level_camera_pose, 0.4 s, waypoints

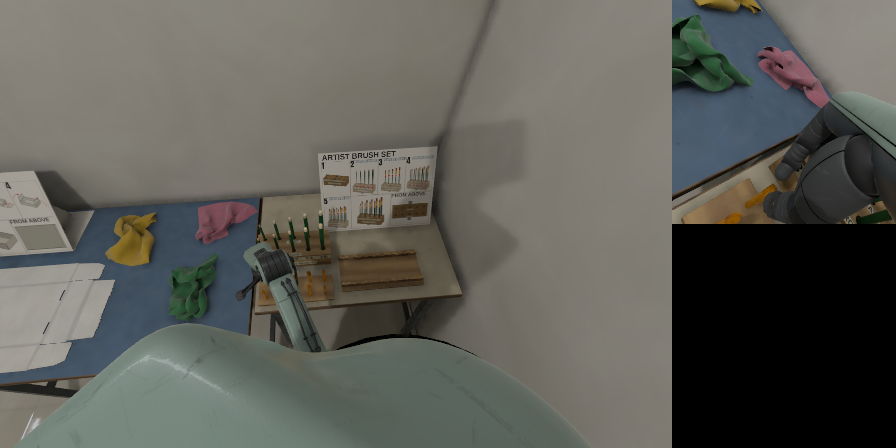R -231 825 393, -1 100 1, -58 -1 82, 5, tips 19 39 149, 21 74 150, 8 53 89, -13 49 79. Base. Head 40 54. Camera 1677, 0 81 58, 100 0 0
R442706348499600501442499582005t500500500i500500500m500500500r500500500 B500500500 E500500

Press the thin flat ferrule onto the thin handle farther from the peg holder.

R442715348499600501442499582005t500500499m500499499 E499500
